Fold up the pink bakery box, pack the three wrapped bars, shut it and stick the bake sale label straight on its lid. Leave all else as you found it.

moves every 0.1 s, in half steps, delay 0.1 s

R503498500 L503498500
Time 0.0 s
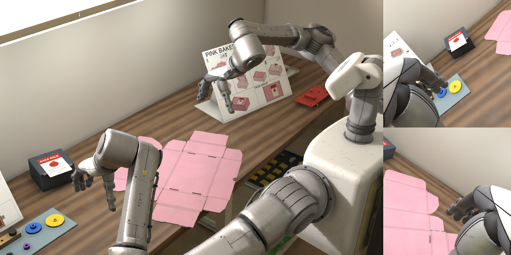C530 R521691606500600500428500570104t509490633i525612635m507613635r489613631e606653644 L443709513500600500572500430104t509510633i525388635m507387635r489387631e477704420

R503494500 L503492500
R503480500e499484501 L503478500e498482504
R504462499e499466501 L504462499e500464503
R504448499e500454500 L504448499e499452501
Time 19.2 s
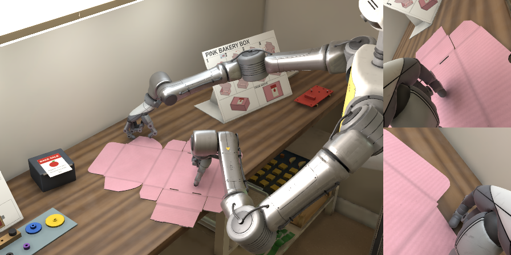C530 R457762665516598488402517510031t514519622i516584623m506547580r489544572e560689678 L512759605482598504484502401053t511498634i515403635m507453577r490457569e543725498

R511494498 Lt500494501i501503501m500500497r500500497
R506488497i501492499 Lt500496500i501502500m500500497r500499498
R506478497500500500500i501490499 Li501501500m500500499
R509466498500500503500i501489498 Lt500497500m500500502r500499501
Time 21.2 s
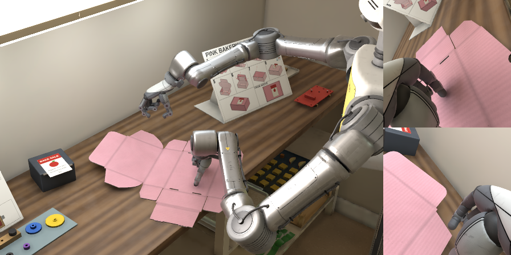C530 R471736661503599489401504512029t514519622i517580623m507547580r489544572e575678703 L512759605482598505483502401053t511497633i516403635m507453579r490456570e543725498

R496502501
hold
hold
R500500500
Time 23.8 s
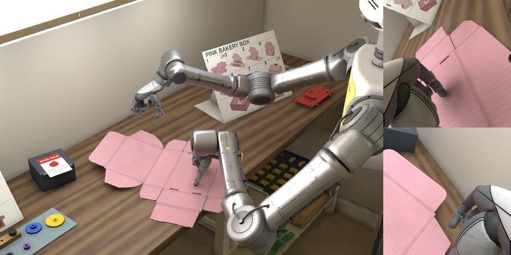C530 R462739662512599488402514511030t514519622i516582624m507547580r489544572e566708670 L512759605482598505483502401053t511497633i516403635m507453579r490456570e543725498

R481528509500500494500
R493522504500500497500
R494520503500500497500
R494520503500500497500
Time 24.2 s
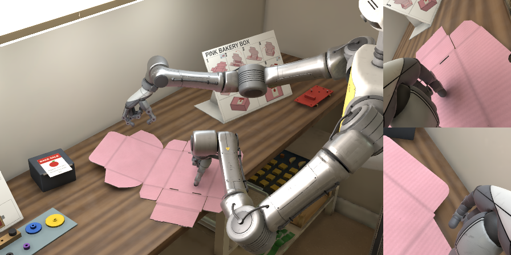C530 R456747664520597487403522510030t514519622i516582624m507547580r489544572e558698663 L512759605482598505483502401053t511497633i516403635m507453579r490456570e543725498

R493522501500500497500e484470482
R494524497500500497500e478466479
R497530481497494494500e475448469
R498528489497496494500e472434460
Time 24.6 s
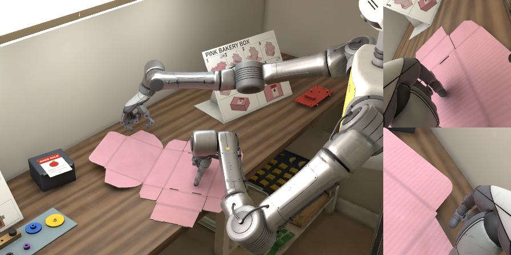C530 R455751664523596487404524510030t514519622i516582624m507547580r489544572e555693660 L512759605482598505483502401053t511497633i516403635m507453579r490456570e543725498

R496508517501504499500e479440471
R499498523e491460490
R505498512
hold
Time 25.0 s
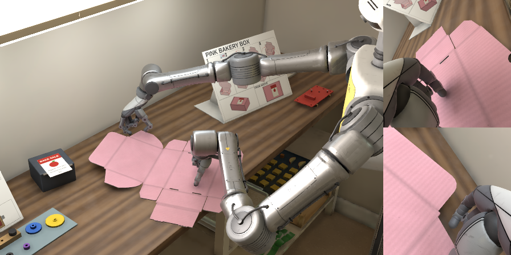C530 R453755664525596487404526509030t514519622i516582624m507547580r489544572e550681654 L512759605482598505483502401053t511497633i516403635m507453579r490456570e543725498

hold
hold
hold
Re501500489
R507500499 L503524497 B501500500
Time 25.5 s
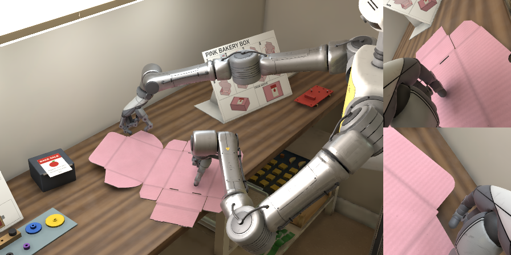C530 R454755665525596487404526509030t514519622i516582624m507547580r489544572e550681655 L512759605482598505483502401053t511497633i516403635m507453579r490456570e543725498

R511500498 L504524496 B503500500
R514500498 L509524495 B505500500
R514500495 L509524495 B505500500
R513500499 L509524495 B505500500
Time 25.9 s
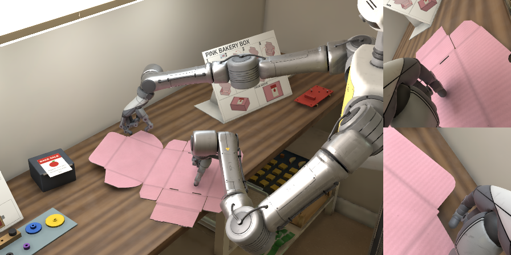C530 R454755665525596486404526509030t514519622i516582624m507547580r489544572e547680645 L512759605482598505483502401053t511497633i516403635m507453579r490456570e542725498

hold
L503524497
hold
hold
hold
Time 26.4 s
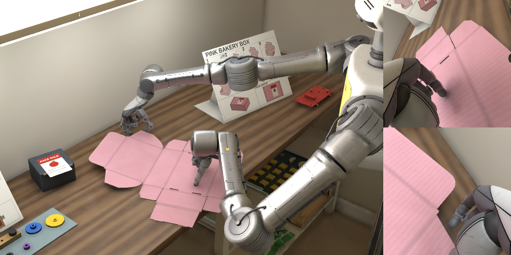C530 R454755665525596487404526509030t514519622i516582624m507547580r489544572e546680641 L512759605482598505483502401053t511497633i516403635m507453579r490456570e541725498

hold
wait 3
Re499492511
hold
R501496501
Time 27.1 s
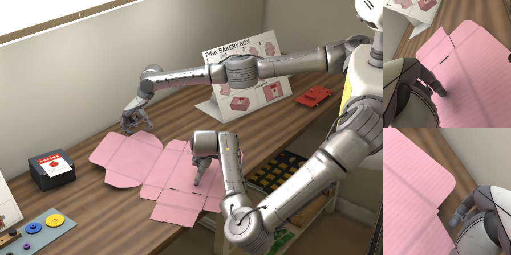C530 R454755664525596486404527509030t514519622i516582624m507547580r489544572e546679641 L512759605482598505483502401053t511497633i516403635m507453579r490456570e541725498

R501494504e502488514
R503500506e502488523
R501516507500502500500e509526540
R504536496500500497500e529588568
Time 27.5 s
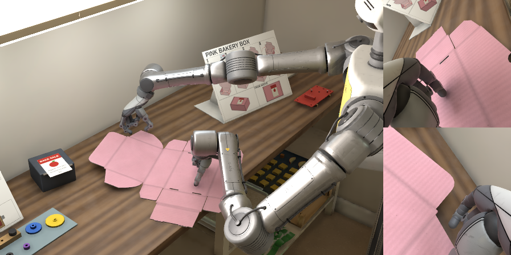C530 R454755665525596486404526509030t514519622i516582624m507547580r489544572e545676643 L512759605482598505483502401053t511497633i516402635m507453579r490456570e541726498

R517540477499496496500e543620566
R527518489499498499500e549612545
R528496504500504503500e538584527
R528494501e532558520
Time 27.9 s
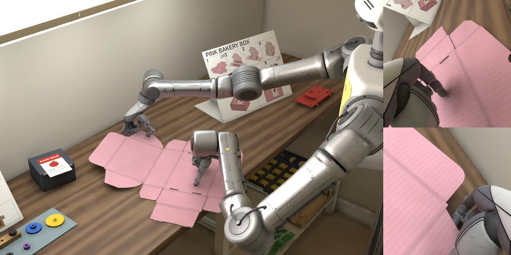C530 R456760664526596487404527509030t514519622i516582624m507547580r489544572e553696655 L512759605482598505483502401053t511497633i516403635m507453579r490456570e541725497

R523486493e525538515
R519474494499500501500e519528515
R519460494500500503500
R523448493501498504500
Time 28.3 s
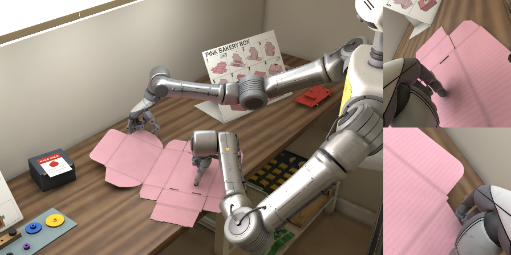C530 R461756663524596486404525511030t514519622i516582624m507547580r489544572e559708659 L512759605482598505483502401053t511497633i516403635m507453579r490456570e541726498

R530436492500496503500
R537430493498490504500
R544428492500484506500
R551432491501478507500
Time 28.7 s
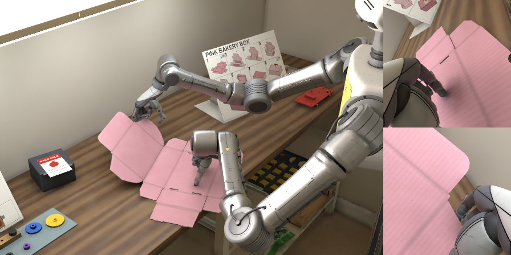C530 R467742662520597488402521506030t514519622i516583624m507547580r489544572e564714663 L512759605482598505483502401053t511497633i516403635m507453579r490456570e541726498

R557438492500474508500i500499499
R561442490498468510500
R566450489497464508500
R569456489497462508500
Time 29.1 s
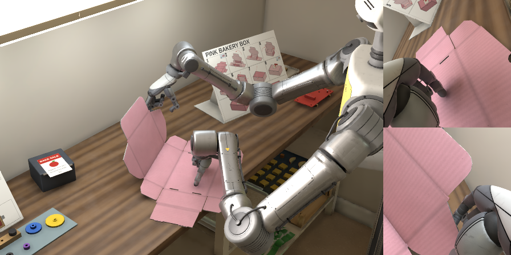C530 R480729660514599492402513487031t514519622i516584624m507547580r489544572e570720668 L512759605482598505483502401053t511497633i516403635m507453579r490456570e541726498

R569462489495462507500i501497499
R566470489495462507500e531508540
R561478490496462504500i501496499e535500554
R558484493496460504500e534492558
